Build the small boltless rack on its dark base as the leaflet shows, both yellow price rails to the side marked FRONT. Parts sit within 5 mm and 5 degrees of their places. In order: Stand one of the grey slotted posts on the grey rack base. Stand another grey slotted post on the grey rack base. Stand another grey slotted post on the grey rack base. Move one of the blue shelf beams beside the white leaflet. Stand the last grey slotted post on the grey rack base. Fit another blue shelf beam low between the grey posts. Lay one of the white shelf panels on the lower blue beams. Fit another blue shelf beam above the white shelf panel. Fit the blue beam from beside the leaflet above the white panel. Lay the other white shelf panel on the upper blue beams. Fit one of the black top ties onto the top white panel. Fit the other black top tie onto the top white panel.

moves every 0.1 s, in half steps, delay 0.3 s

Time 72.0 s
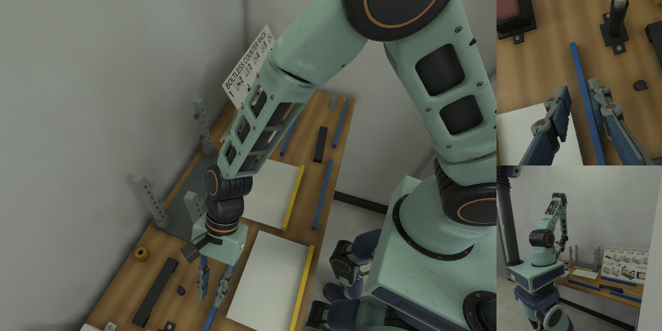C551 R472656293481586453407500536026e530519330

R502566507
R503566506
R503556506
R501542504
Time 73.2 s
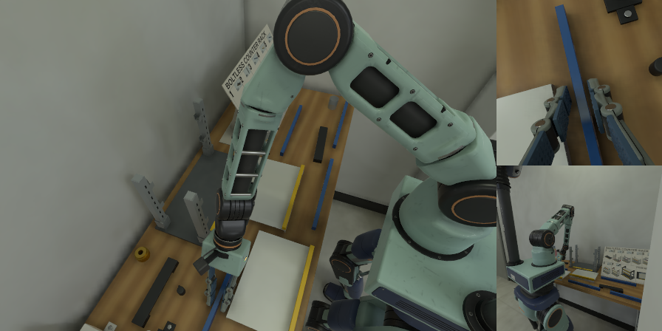C551 R473680295482587453407500536026e517538343

hold
hold
hold
hold
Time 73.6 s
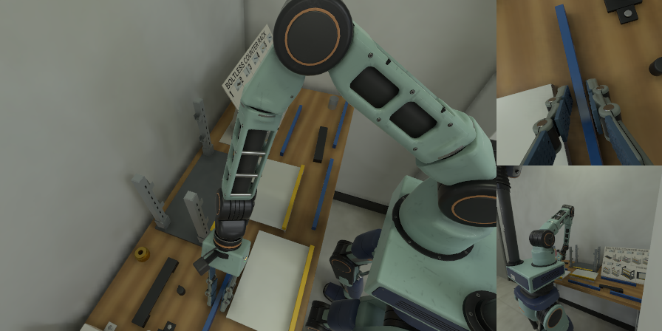C551 R473680295482587453407500536013e517538343

hold
hold
R500478500
R499452501
R500428503
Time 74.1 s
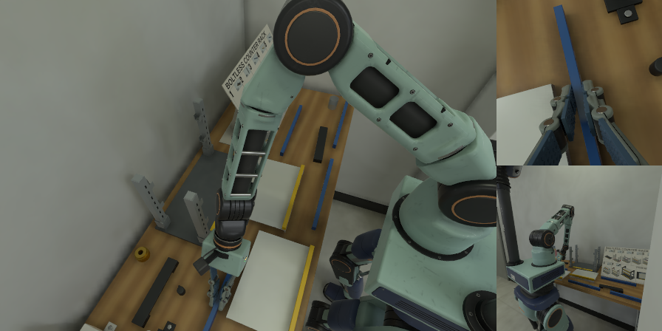C551 R473680295482587453407500536011e517538343

R500418503
R497406506500500500500
R496400510
R492400517
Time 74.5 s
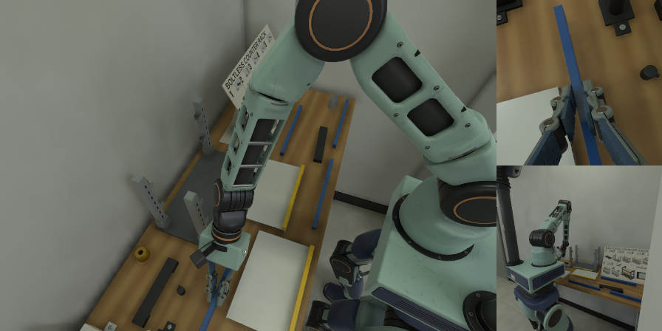C551 R473666296482587454407500536011e524526336

R488402524499502499500
R485402533
R484406537
R479410544500502500500
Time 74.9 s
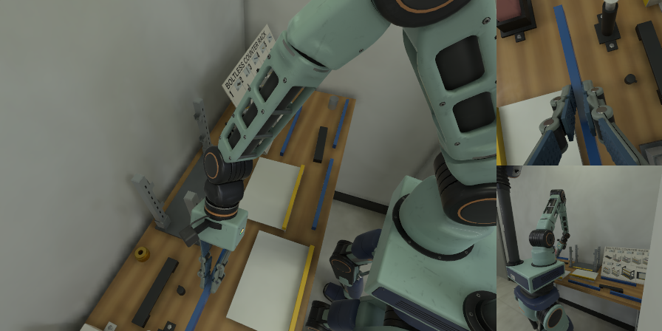C551 R472644300481587454407500537011e538513328

R477416553
R477422564499502501500
R474430573
R474446578500502500500
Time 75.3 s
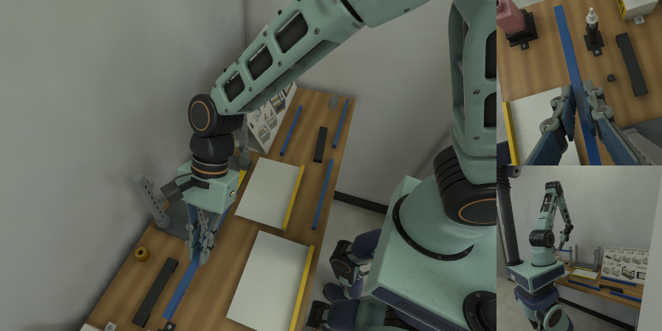C551 R467622311481587454408500538011e548507327

R473462585
R475478592500502500500
R477496595500504500500
R482516594
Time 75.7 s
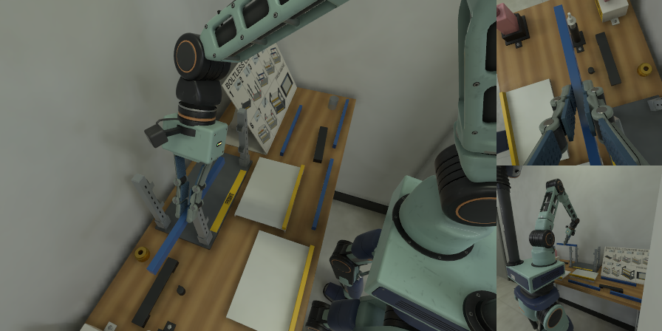C551 R463611327480587455408500539011e548508331

R483532592
R486546592501504501500
R489556584
R491568578
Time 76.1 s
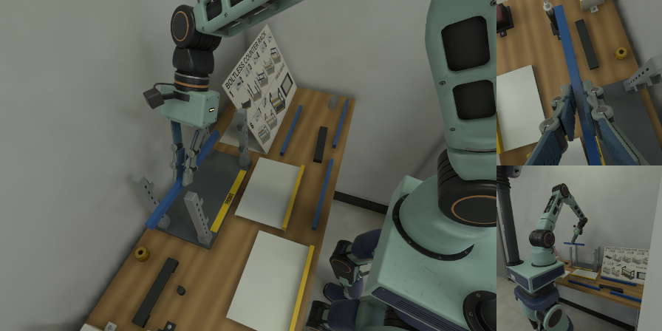C551 R458614347480587455409500541011e541514340

R491574572500502500500
R490576565
R488572558501502501500
R487566545
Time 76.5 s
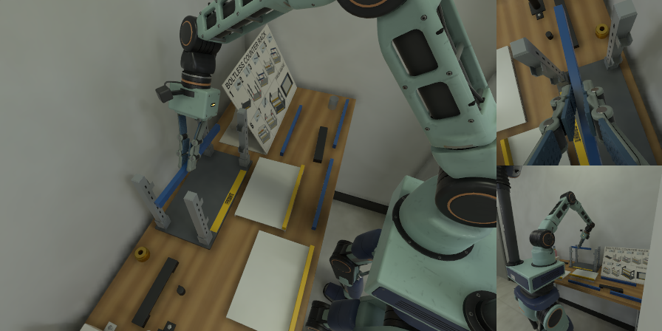C551 R456628365479587455409500542011e532524350

R485556536
R485540524503502500500
R488524516
R493514510
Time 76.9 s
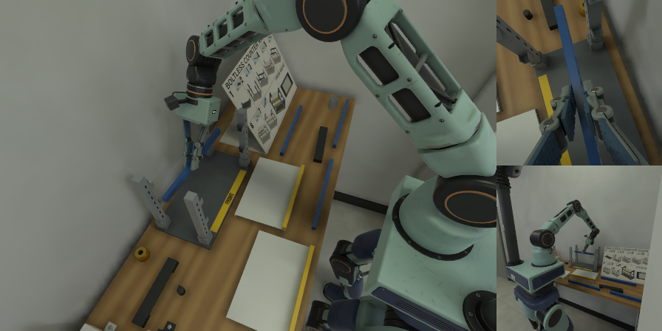C551 R453643375479587455410500543011e526536359

R496506504
R499502501
hold
hold
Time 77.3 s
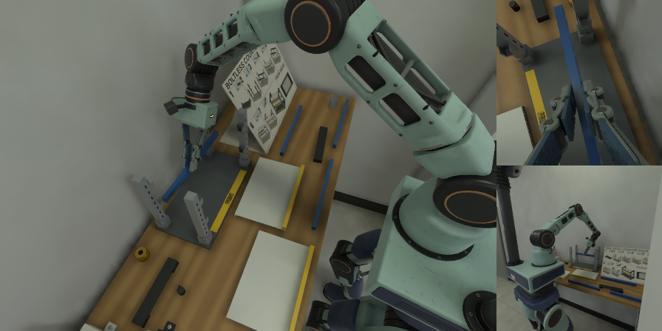C551 R451647378478587456410500544011e524539360

R493500502
R486502506
R479506507
R478506509
R479504505
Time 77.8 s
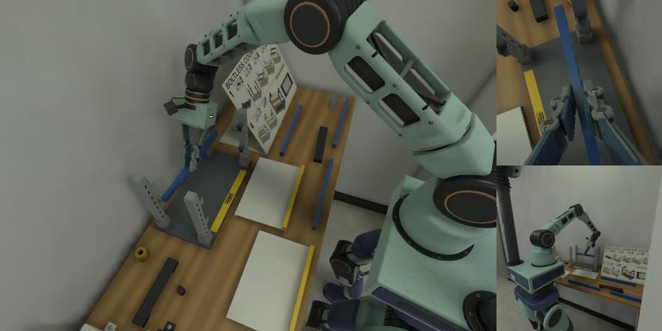C551 R450647378479587456410500544011e523541361

R482502505
R484504502501498501500
R486504503500494500500
R486504503499492501500
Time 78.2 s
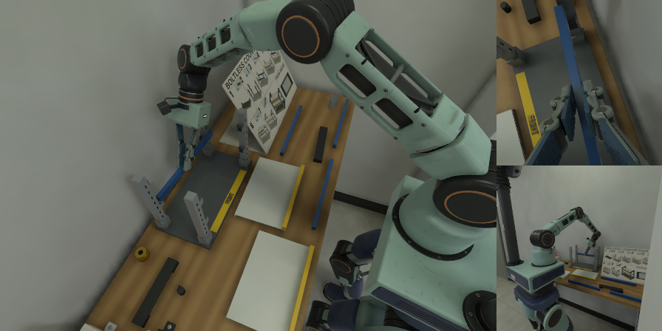C551 R446648379479587456410500543011e521545362

R489506503499492501500
R493508504500492500500
R496508504500494500500
hold
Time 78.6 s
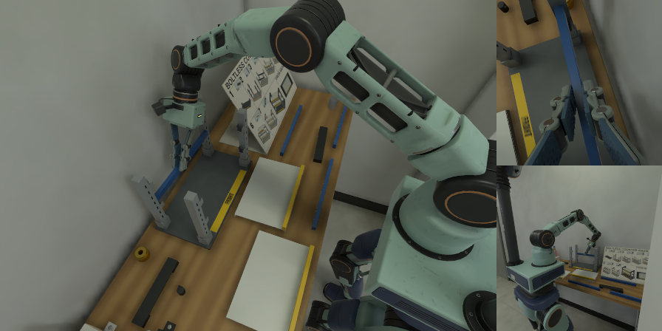C551 R442649380480587455408500539011e518550363

hold
R500498500
hold
hold
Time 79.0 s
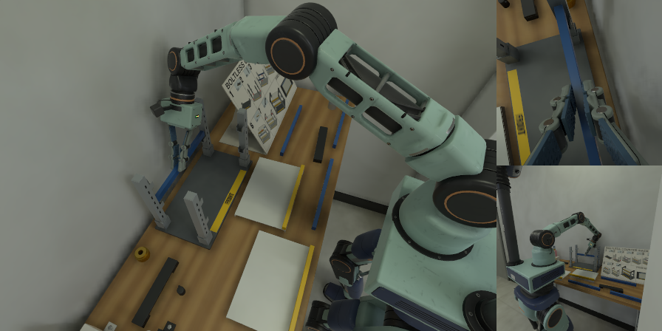C551 R442650381482587454407500536011e518553364

R500504500
R500508500
R500510500
R500510500
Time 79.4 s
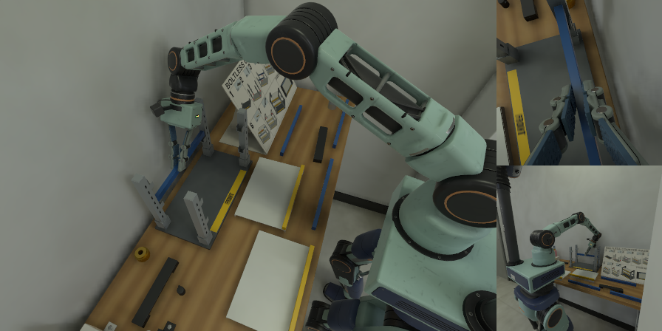C551 R442651381482587454407500536011e518553364

R500512500
R500512500
R500510500
R500508500
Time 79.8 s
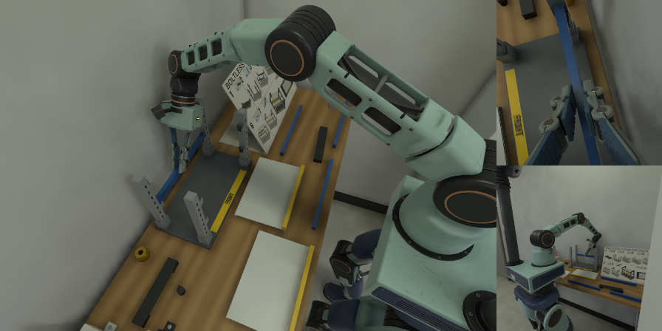C551 R442654381482587454407500536011e517554364

R500508500
R500506500
hold
R503502500
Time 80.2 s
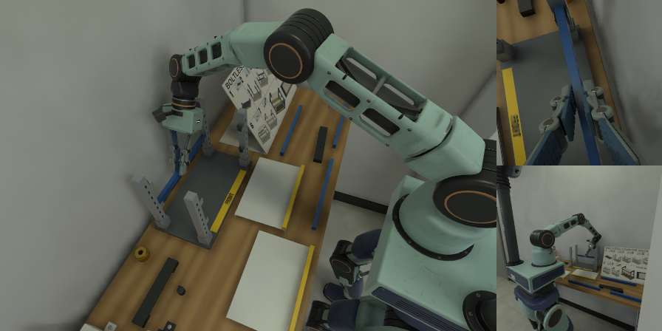C551 R441655381482587454407500536011e517555365

hold
hold
hold
R500504500499500499517
hold
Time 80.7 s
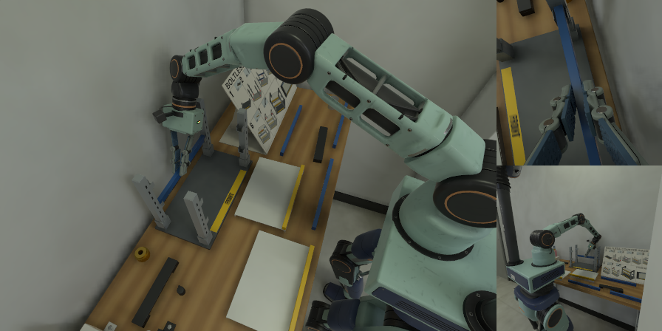C551 R442655381482587454407499536011e517555364

hold
hold
hold
hold
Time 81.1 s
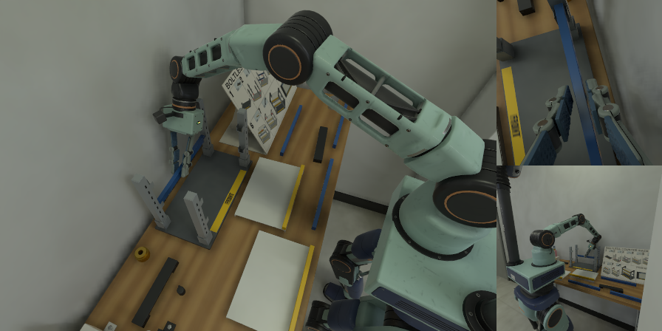C551 R442656381482587454407500536029e517556365

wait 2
R500476500
R501454501
R507446501
R517454497
R534460494
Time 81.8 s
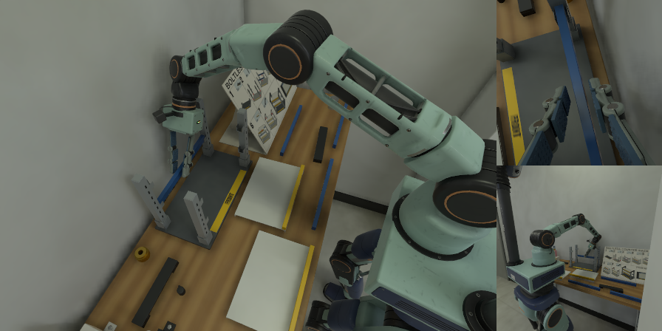C551 R442653381482587454407500536029e518553364

R554464491
R576470490
R592480486
R602492484
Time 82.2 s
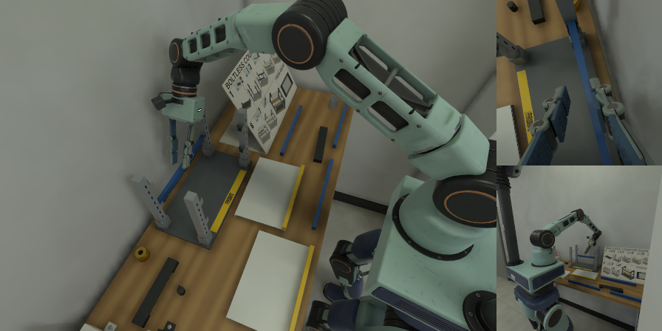C551 R447643380482587454407500536029e523542362

R604500484
R604508484
R603516486
R604522487
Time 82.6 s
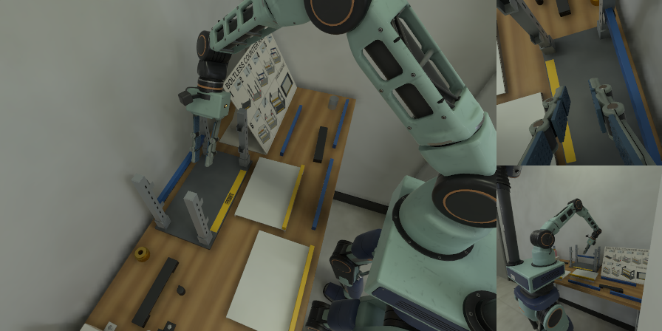C551 R467640377481587454407499537029e534527359

R602526487
R604530487
R600528489
R602526490
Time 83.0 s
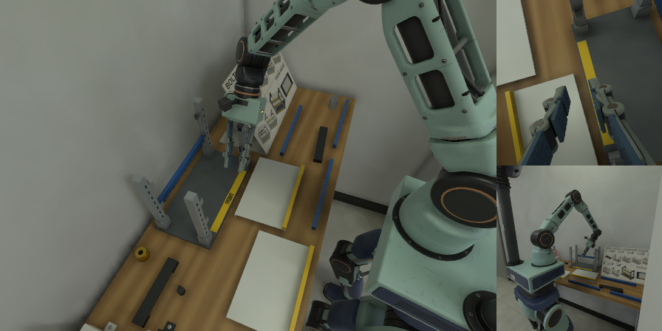C551 R490643374481587454407499537029e544520358

R602526490
R602524490
R602522490
R602518490
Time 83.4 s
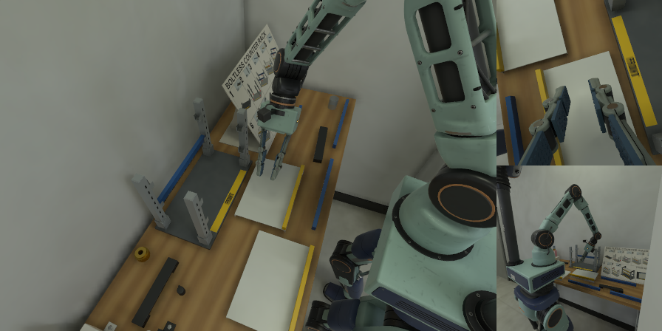C551 R512649372481587454407499536029e552517360

R595516491
R583512492
R568510493
R549508495
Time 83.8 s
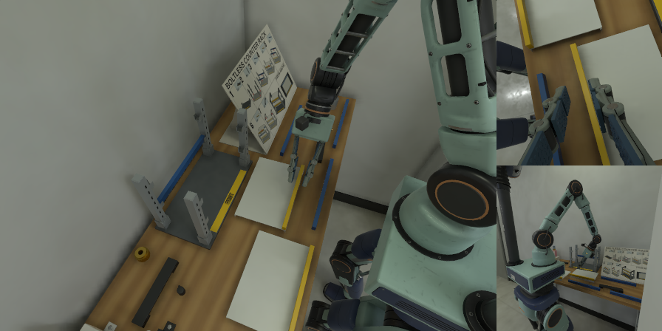C551 R534654370481587454407499536029e559515363

R533504498
R518502498
R510502498
hold
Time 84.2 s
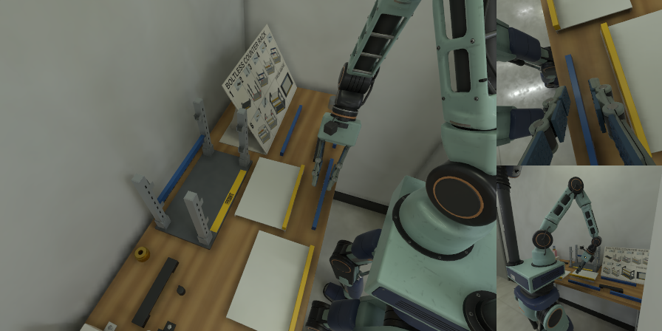C551 R548656368482587454407499536029e563515365

hold
hold
R500520503
R501542504
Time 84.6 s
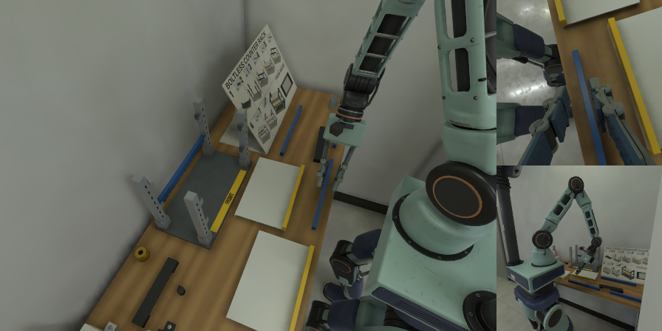C551 R550656368482587454407500536029e564515365

R503560506
R504568507
R503566508
R504558507
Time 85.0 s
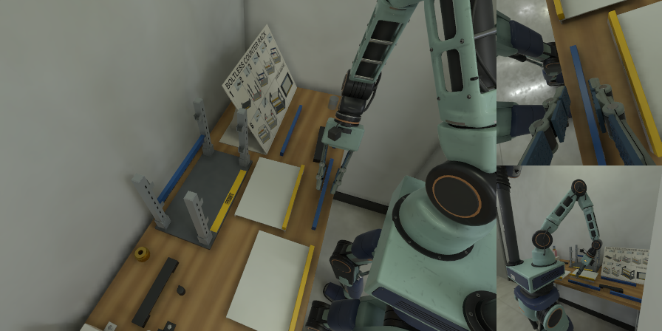C551 R550664369482587453407500536029e561520372

R503544506
R501530504
R500520503
R501514501
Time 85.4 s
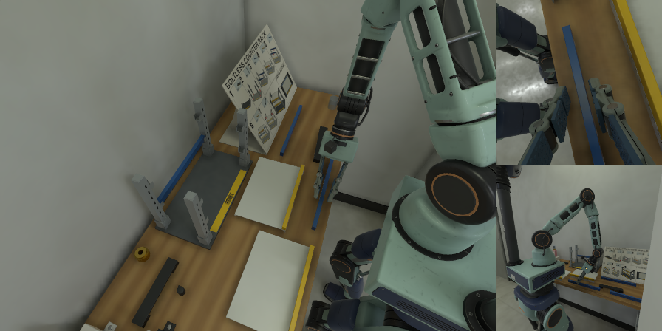C551 R550677370482587453407500536029e560531382

hold
hold
hold
R500500500500500500472
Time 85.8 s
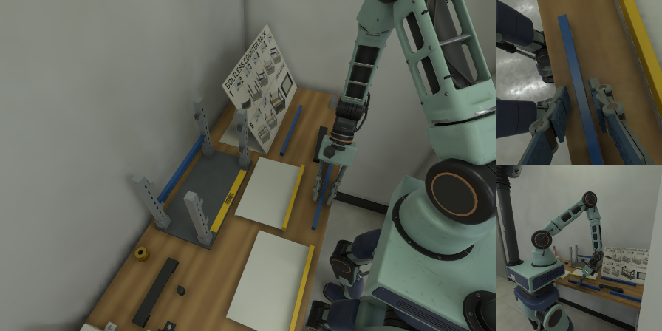C551 R551680371482587454407500536029e560533385

hold
hold
hold
hold
hold
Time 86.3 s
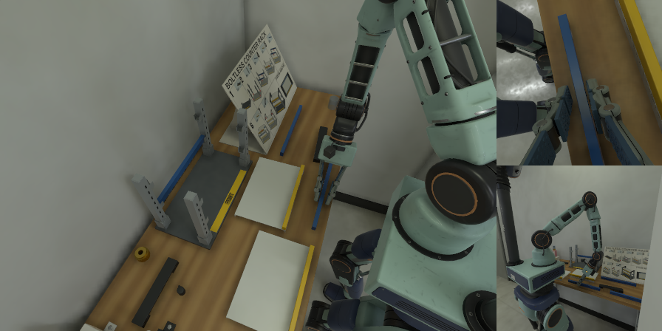C551 R551680371482587454407500536012e560533385

hold
hold
R499478501
R499454501
R497438500
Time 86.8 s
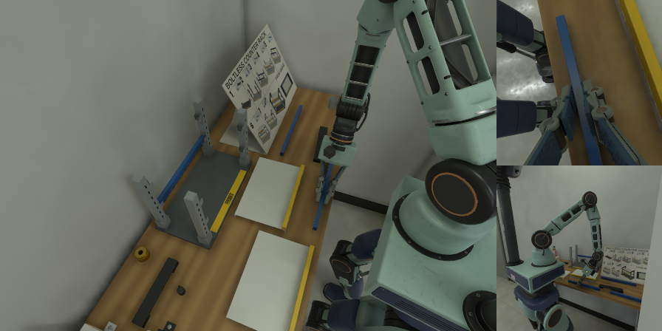C551 R551680371482587454407500536011e560533385

R494436497
R480438497
R462442496
R440446492500502500500
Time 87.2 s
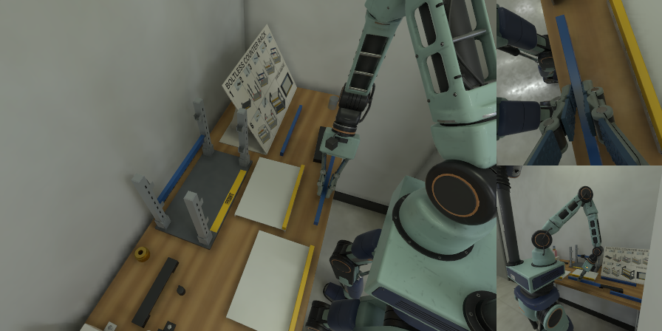C551 R550668371482587454407500536011e561523376

R423446490500504500500
R412454487499504501500
R405460489499504501500
R402468489499506501500
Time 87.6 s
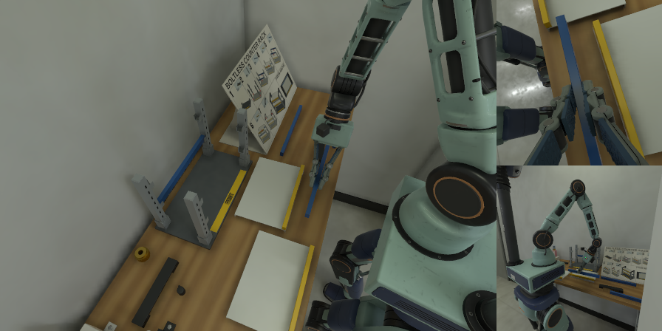C551 R538656369482587455407500537011e559515364

R399472489500506503500
R398480487500506503500
R397486486
R398494487500504500500
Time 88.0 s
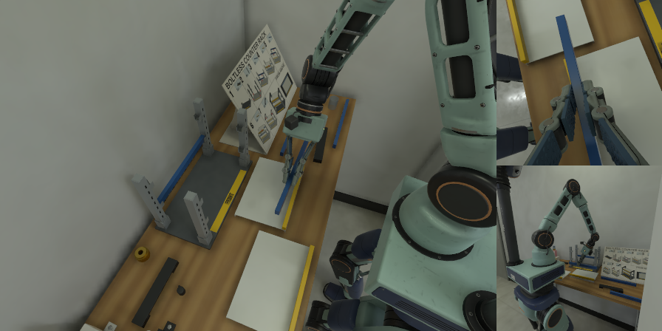C551 R517648366480587455409500541011e554513356

R405498489
R415500490500504503500
R432500493
R452500495
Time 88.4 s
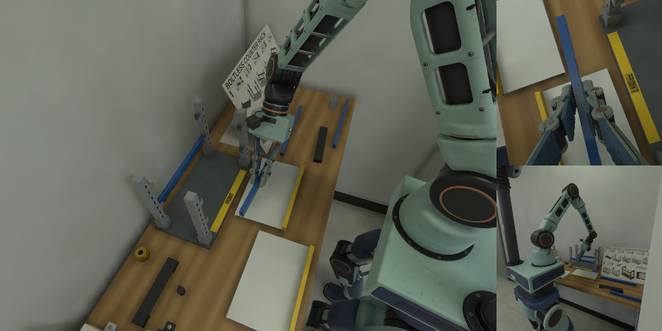C551 R492646363479587455410501543011e546517354

R467500496
R482500499
R492500500
hold
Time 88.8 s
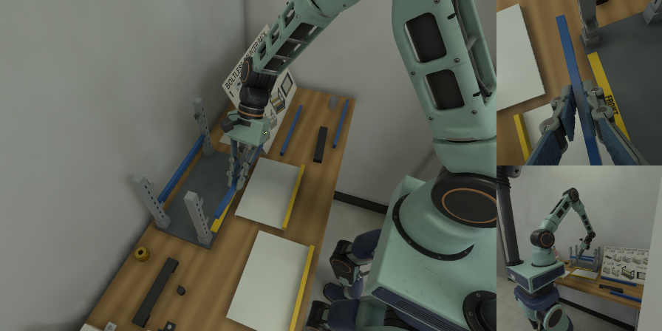C551 R483647362478587455410500544011e541519354

hold
hold
R490502504
R480504509
R475506509
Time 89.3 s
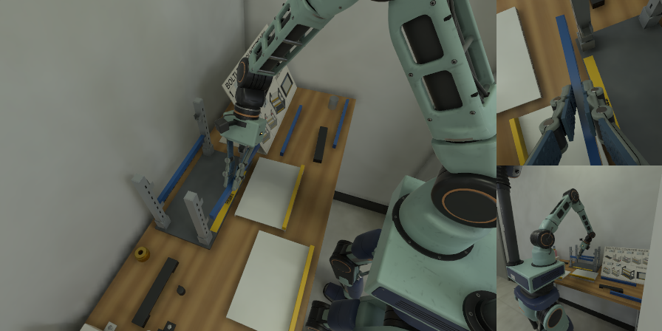C551 R482647362477586455410499544011e541520354

R476504507
R479504505
R480504503501498501500
R483504503501494501500
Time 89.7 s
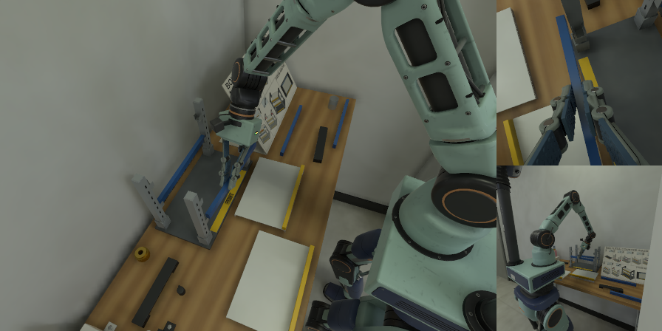C551 R478648363478586455410500544011e538522355

R487506504500490500500
R490508504500490500500
R493508504500492500500
R496506501
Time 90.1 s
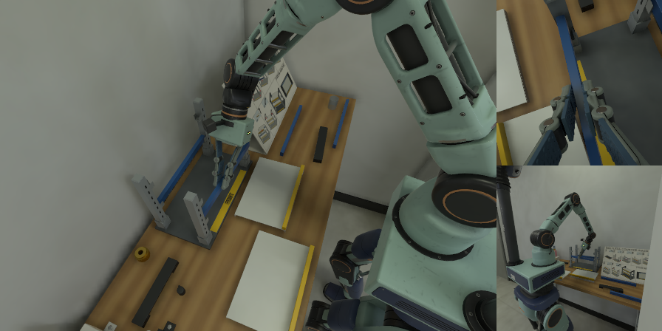C551 R474649364479587455409499541011e535525356

hold
hold
hold
R500502500
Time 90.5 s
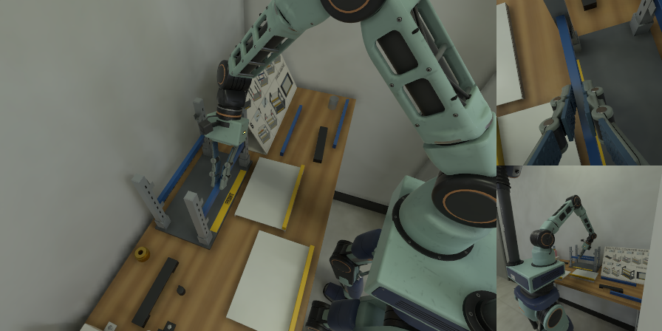C551 R473650365481587453407500537011e533527357

R500506500
R500510500
R501512501
R501512501
